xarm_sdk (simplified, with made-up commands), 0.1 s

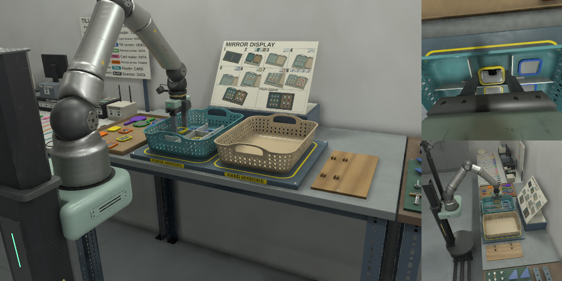R 561 35 48, 0 0 -100, 100 1 0, 59. Base. Camera -582 -751 479, 82 47 -33, 48 -87 -4
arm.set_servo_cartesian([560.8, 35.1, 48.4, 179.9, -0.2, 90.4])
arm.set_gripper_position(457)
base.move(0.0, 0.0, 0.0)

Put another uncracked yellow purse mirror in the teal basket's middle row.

arm.set_servo_cartesian([560.6, 36.1, 25.6, 180.0, -0.2, 90.4])
arm.set_gripper_position(419)
